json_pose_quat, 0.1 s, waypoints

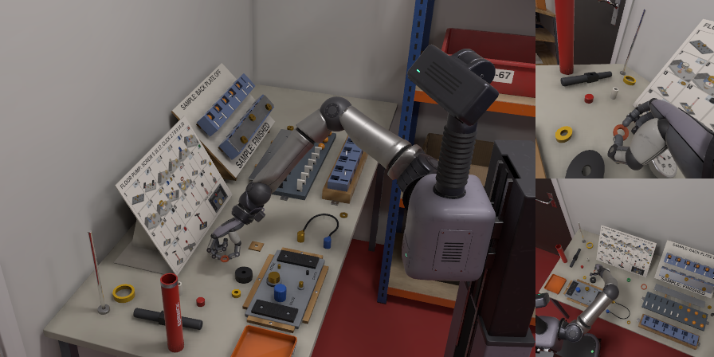R 565 -150 53, -5 47 -88, 99 12 1, 9, tips 15 23 91, 15 53 92, 5 37 56, -8 35 50. Base. Camera 400 1149 1126, 3 -85 -53, -100 -4 0
{"arm": {"position": [0.565, -0.150, 0.053], "rotation": [0.179, -0.644, -0.726, -0.163], "gripper": 0.009, "thumb": [0.015, 0.023, 0.091], "index": [0.015, 0.053, 0.092], "middle": [0.005, 0.037, 0.056], "ring": [-0.008, 0.035, 0.050]}, "base": [0.000, 0.000, 0.000]}

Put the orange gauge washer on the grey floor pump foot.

{"arm": {"position": [0.524, -0.141, 0.063], "rotation": [0.199, -0.556, -0.794, -0.143], "gripper": 0.000, "thumb": [0.014, 0.026, 0.090], "index": [0.016, 0.048, 0.090]}, "base": [0.001, 0.001, 0.000]}
